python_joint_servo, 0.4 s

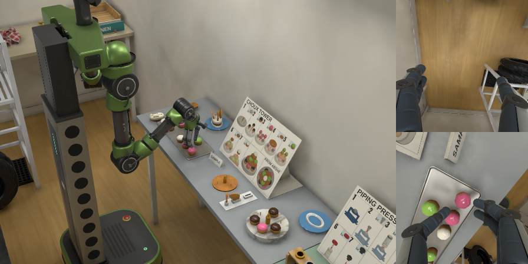R joints -4 -8 132 18 -88 156, 430 -162 77, 0 0 -100, -84 -55 0, 42, tips 0 -30 145, 12 29 147, -12 29 147. L joints 72 31 76 -42 -114 -88, 181 759 57, 0 0 -100, -100 0 0, 126, tips 0 75 145, 12 -74 147, -12 -74 147. Torso joints 575. Base. Camera -483 -1918 1444, 39 73 -55, 88 -48 -1
right.servo_j([-0.065, -0.143, 2.307, 0.320, -1.530, 2.720])
right.gripper.move(0.042)
right.move_thumb(0.000, -0.030, 0.145)
right.move_index(0.012, 0.029, 0.147)
right.move_middle(-0.012, 0.029, 0.147)
left.servo_j([1.263, 0.543, 1.330, -0.739, -1.998, -1.537])
left.gripper.move(0.126)
left.move_thumb(0.000, 0.075, 0.145)
left.move_index(0.012, -0.074, 0.147)
left.move_middle(-0.012, -0.074, 0.147)
torso.move(0.575)
base.move(0.000, 0.000, 0.000)

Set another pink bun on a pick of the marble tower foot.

right.servo_j([-0.068, -0.193, 2.229, 0.322, -1.410, 2.681])
right.move_thumb(0.000, -0.030, 0.146)
